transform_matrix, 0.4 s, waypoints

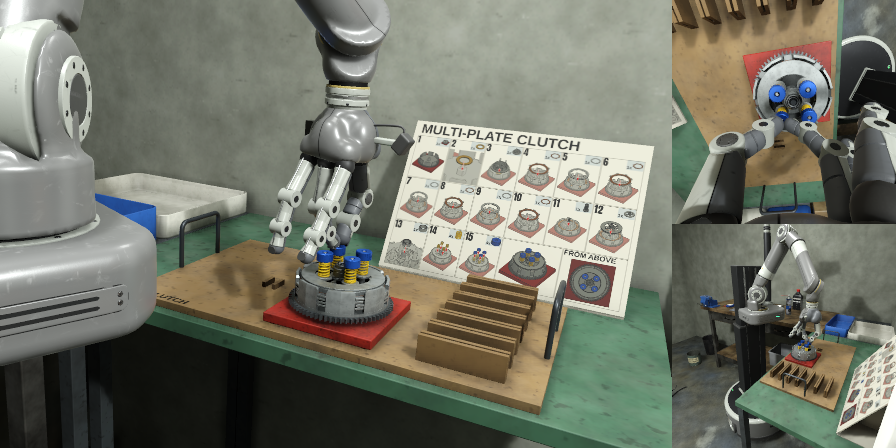R 499 63 130, 1 0 -100, -98 -20 -1, 0, tips 0 -13 176, 30 107 171, 0 10 178, -30 95 176. Camera -69 -545 360, 66 71 -25, 74 -66 7
matrix: 0.203 -0.979 0.008 0.499 -0.979 -0.203 -0.001 0.063 0.003 -0.008 -1.000 0.130; gripper: 0.000; thumb: 0.000 -0.013 0.176; index: 0.030 0.107 0.171; middle: 0.000 0.010 0.178; ring: -0.030 0.095 0.176

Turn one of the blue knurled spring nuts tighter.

matrix: 0.228 -0.974 0.008 0.500 -0.974 -0.228 -0.001 0.063 0.003 -0.007 -1.000 0.135; gripper: 0.003; thumb: 0.000 -0.016 0.176; index: 0.030 0.120 0.161; middle: 0.000 0.014 0.178; ring: -0.030 0.119 0.161
